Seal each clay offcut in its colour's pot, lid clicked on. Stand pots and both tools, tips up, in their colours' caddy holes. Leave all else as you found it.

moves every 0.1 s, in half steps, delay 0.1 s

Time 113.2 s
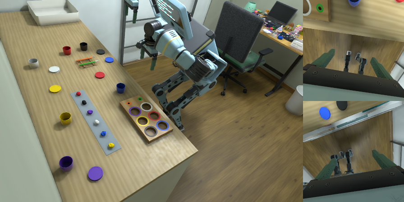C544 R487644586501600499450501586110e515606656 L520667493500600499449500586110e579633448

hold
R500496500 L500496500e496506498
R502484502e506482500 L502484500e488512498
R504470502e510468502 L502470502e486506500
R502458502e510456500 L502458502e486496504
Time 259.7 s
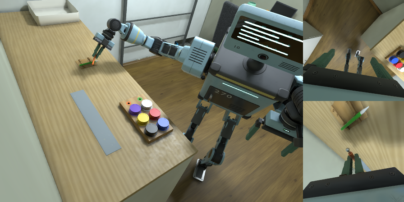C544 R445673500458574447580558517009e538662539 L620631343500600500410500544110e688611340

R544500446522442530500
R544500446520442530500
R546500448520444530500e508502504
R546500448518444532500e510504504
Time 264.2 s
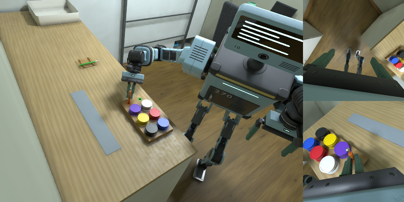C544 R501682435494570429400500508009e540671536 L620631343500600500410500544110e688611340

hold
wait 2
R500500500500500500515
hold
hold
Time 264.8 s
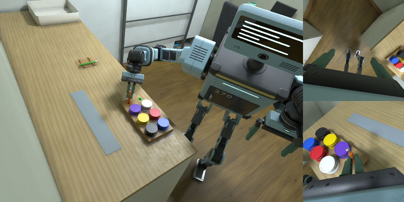C544 R501682435495570429400501508009e540671536 L620631343500600500410500544110e688611340

hold
hold
hold
hold
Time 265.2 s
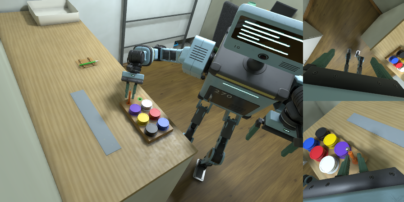C544 R501682435495570429400501508024e540671536 L620631343500600500410500544110e688611340

R500488514
R500476532
R488466554502504498500
R470464570502510498500
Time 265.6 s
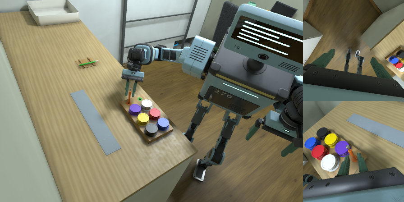C544 R501679439494570429400501509024e543671538 L620631343500600500410500544110e688611340

R446476580504516498500
R430490582504522498500
R422496582504528500500
R420500582504530500500
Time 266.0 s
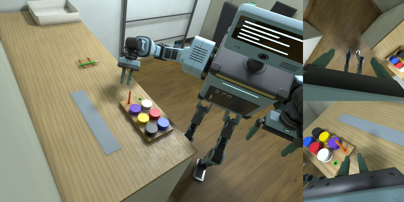C544 R488674457486572432403501522024e546671540 L620631343500600500410500544110e689611340

R420500580504530500500
R418500580504532500500
R418500580502532500500
R418502582500532502500
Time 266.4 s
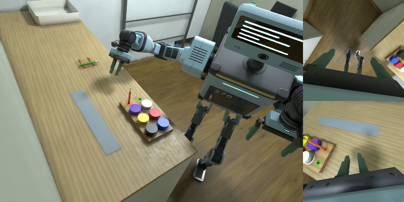C544 R473674472473574438409501541024e546670541 L620631343500600500410500544110e689611340

R418502580500532502500e492484504
R418500580500532502500
R418500580500532502500
R418500580498530504500
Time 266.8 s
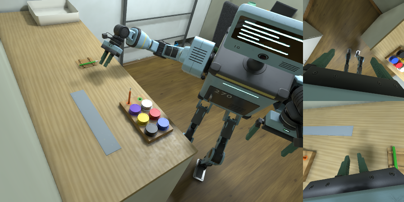C544 R453675492457573447423501563024e543666541 L620631343500600500410500544110e688611340

R420506578498528504500
R422516578498526504500
R430530568498520504500
R444542554498514502500
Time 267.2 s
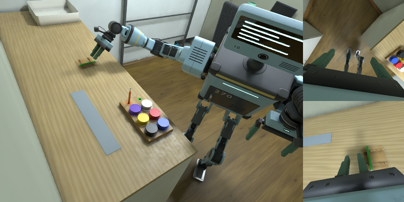C544 R438676507447572454435501576024e539664539 L620631343500600500410500544110e689611340

R466542532500508502500
R484534512
R496518502
R500506500
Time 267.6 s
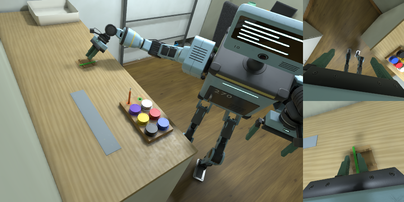C544 R430685515444571457440500580024e536665536 L620631343500600500410500544110e688611340

hold
hold
R500512500
R502524502
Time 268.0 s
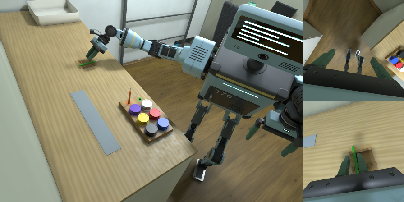C544 R430686515443571458440500580024e536666536 L620631343500600500410500544110e688611340

R502536502
R502540502
R502532502
R500520500
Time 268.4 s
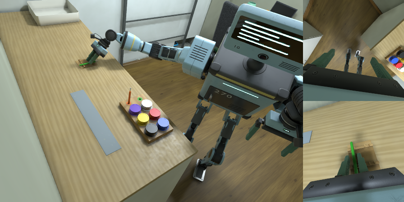C544 R431694516443571458440500580024e538669536 L620631343500600500410500544110e688611340

R500510500
R500504500
hold
R500500500500500500476
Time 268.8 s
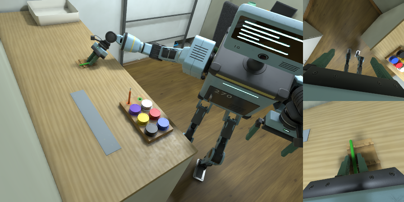C544 R431695516443571458440500580024e538669535 L620631343500600500410500544110e688611340

R500500500
hold
hold
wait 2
R500478500
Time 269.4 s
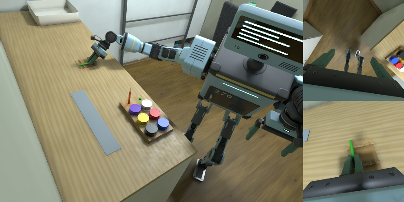C544 R431695516443571458440500580009e538669535 L620631343500600500410500544110e688611340

R504454498498502496500
R516430488492506482500
R532418474486510468500
R552426456484512458500
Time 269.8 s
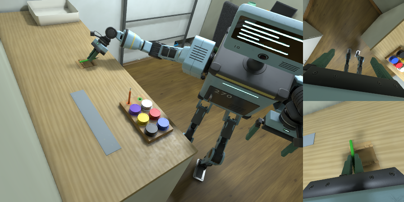C544 R433684514448574456443509582009e535663537 L620631343500600500410500544110e688611340

R570446440482514452500e494468508
R580468432484518450500e500480508
R584486432486518448500e502490506
R584498434488518448500
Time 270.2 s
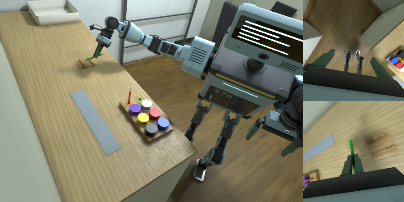C544 R446674503467582453459532585009e534659538 L620631343500600500410500544110e688610340

R582500434492520446500
R580502434494520446500
R580502436496520448500
R580502436500520448500e496480504
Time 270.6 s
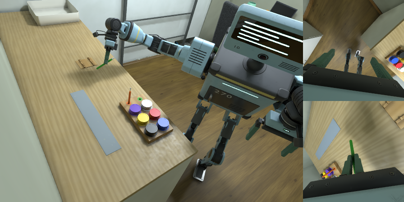C544 R464673489492586450488549587009e534658538 L620631343500600500410500544110e688611340

R582500436504520446500e494468506
R582500436506520446500e488470500
R582498434508520448500
R584498432510520448500
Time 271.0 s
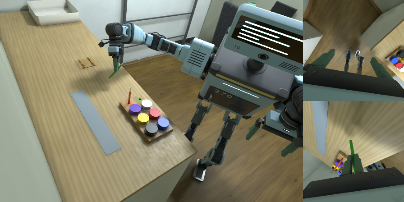C544 R481673475518586452520545587009e533653539 L620631343500600500410500544110e688610340

R586498432512520448500
R586498432516518450500
R588498428518516452500
R586502430518514456500e476476484
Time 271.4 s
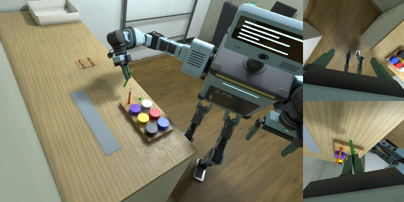C544 R499673460542579456546524586009e529650536 L620631343500600500410500544110e688611340

R576504438516512464500e480480486
R554508456510508478500
R532510472
R514508488
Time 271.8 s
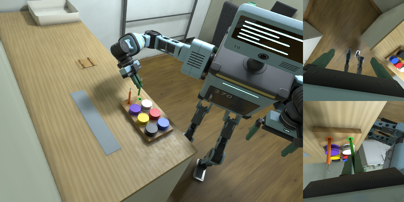C544 R516674447558571460557500582009e524647533 L620631343500600500410500544110e688610340

R504502496
hold
hold
R500502500
R500506500
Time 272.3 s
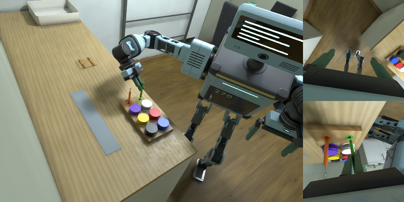C544 R517675446558571460557500582009e524647533 L620631343500600500410500544110e689610340

R500508498498500498500
R498510498
R498510498
R500512500
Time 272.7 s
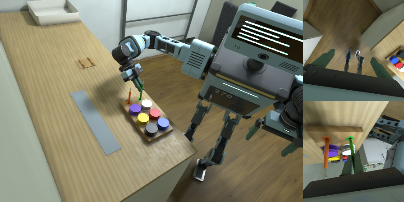C544 R516676446559570459557500582009e524647533 L620631343500600500410500544110e689610340

R500512500
R500510500
R500510500
R502512500
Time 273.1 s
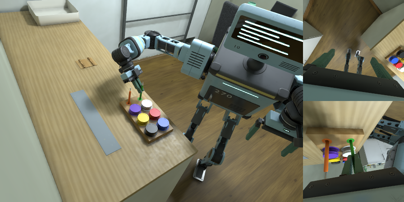C544 R516678446558570459557501582009e524647533 L620631343500600500410500544110e689610340

R502512500
R502512500
R502512500
R502510500
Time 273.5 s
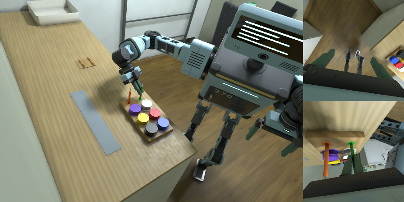C544 R516681446558570459557501582009e525648533 L620631343500600500410500544110e689610340

R502510500
R502508500
hold
hold
R500500500500500500500
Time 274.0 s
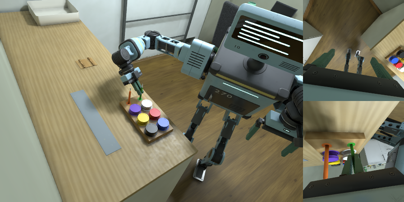C544 R516682446558570459557501582009e525648533 L620631343500600500410500544110e689610340

hold
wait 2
R500500500500500500516
hold
hold
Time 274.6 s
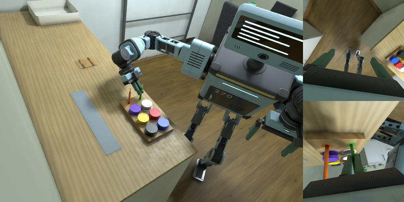C544 R516682446558570459557501582023e525648533 L620631343500600500410500544110e689610340

hold
hold
hold
hold
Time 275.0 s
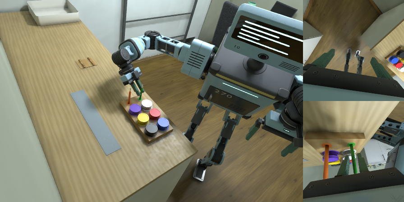C544 R516682446558570459557501582025e525648533 L620631343500600500410500544110e689610340

hold
hold
R488490508
R476474518502500500500
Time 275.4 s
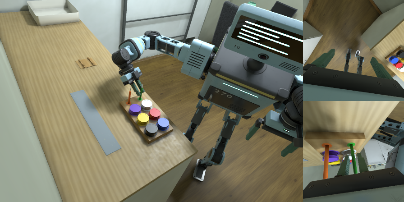C544 R516682446558570459557501582025e525648533 L620631343500600500410500544110e689610340

R464448526
R454428532
R454420532
R462424528
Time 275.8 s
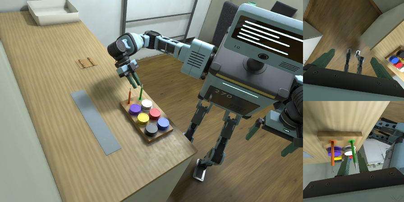C544 R509672451558570459557500582025e524647532 L620631343500600500410500544110e689610340

R474442520
R484464512500498500540
R492484504500498500540
R498494500500500500540
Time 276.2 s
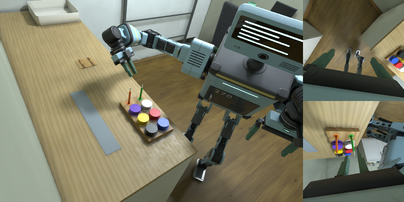C544 R502659456558570459556501583039e521645530 L620631343500600500410500544110e689610340

R500500500500500500540
R500500500500500500540
R500502500500500500536
hold
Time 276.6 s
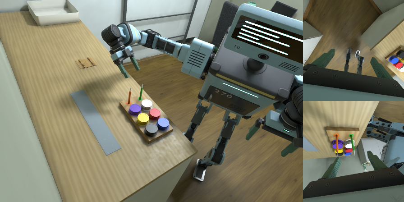C544 R502658456558570459556501583089e521645529 L620631343500600500410500544110e689610340

hold
hold
hold
hold
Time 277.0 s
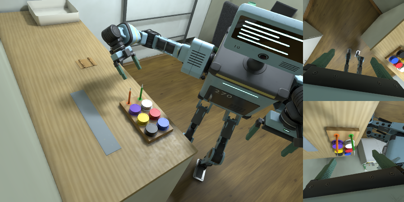C544 R502658456558570459556501583110e521645530 L620631343500600500410500544110e689610340

hold
hold
hold
hold
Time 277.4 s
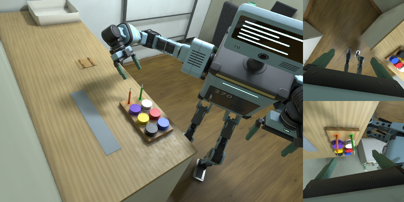C544 R502658456558570459556501583110e521645530 L620631343500600500410500544110e689610340

hold
hold
hold
hold
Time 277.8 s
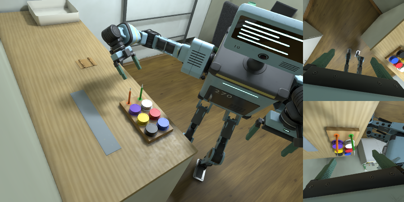C544 R502659456558570459556501583110e521645530 L620631343500600500410500544110e689610340

done
